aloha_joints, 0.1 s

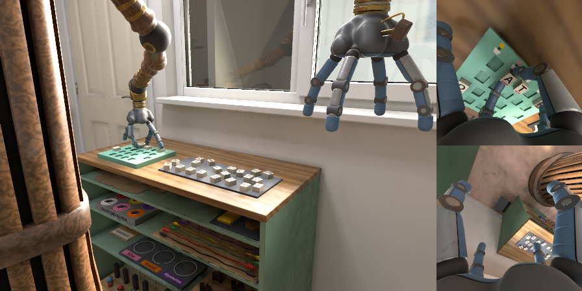R joints 87 87 -121 132 66 -70 -40, 416 -417 320, 0 0 -100, 0 100 0, 195, tips 0 -110 179, 109 0 179, 0 109 179, -109 0 179. L joints 3 49 100 64 -54 -66 113, 525 651 41, 0 0 -100, 98 18 0, 32, tips 0 25 179, 136 0 166, 0 -27 180, -135 0 166. Torso joints 621. Base. Camera -180 -648 419, 66 70 -26, 73 -69 -1
[0.047, 0.859, 1.738, 1.118, -0.950, -1.160, 1.965, 0.17, 0.000, 0.025, 0.179, 0.136, 0.000, 0.166, 0.000, -0.027, 0.180, -0.135, 0.000, 0.166, 1.521, 1.515, -2.113, 2.301, 1.147, -1.217, -0.698, 1.00, 0.000, -0.110, 0.179, 0.109, 0.000, 0.179, 0.000, 0.109, 0.179, -0.109, 0.000, 0.179, 0.621, 0.000, 0.000, 0.000]

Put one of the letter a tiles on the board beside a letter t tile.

[0.038, 0.864, 1.739, 1.137, -0.947, -1.171, 1.958, 0.18, 0.000, 0.026, 0.179, 0.136, 0.000, 0.165, 0.000, -0.027, 0.179, -0.135, 0.000, 0.166, 1.522, 1.515, -2.113, 2.301, 1.147, -1.216, -0.698, 1.00, 0.000, -0.110, 0.179, 0.109, 0.000, 0.179, 0.000, 0.109, 0.179, -0.109, 0.000, 0.179, 0.622, 0.000, 0.000, 0.000]
